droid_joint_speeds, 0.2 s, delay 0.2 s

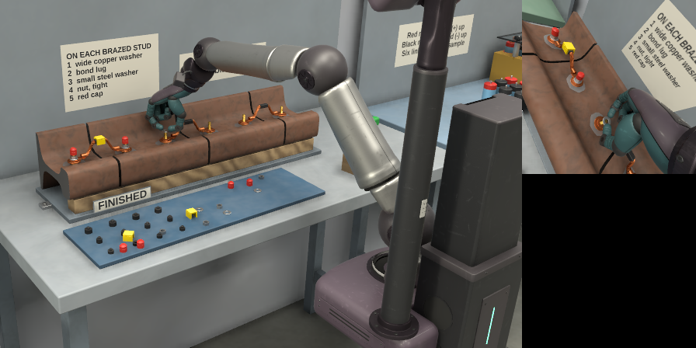R joints -25 36 -22 63 33 50 -34, 687 187 917, 0 0 -100, 86 51 0, 6, tips 17 30 107, 19 57 108, 6 44 65, -11 42 58, -22 41 53. Torso joints 472. Base. Camera -711 1003 1539, 71 -57 -41, -61 -79 4

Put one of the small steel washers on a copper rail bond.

[0.00, 0.00, 0.02, 0.07, 0.03, -0.08, 0.00, 1.00, 0.000, 0.000, 0.000, 0.000, 0.000, 0.000, 0.000, 0.000, 0.000, 0.000, 0.000, 0.000, 0.000, 0.000, 0.000, 0.000, 0.000, 0.000, 0.00]
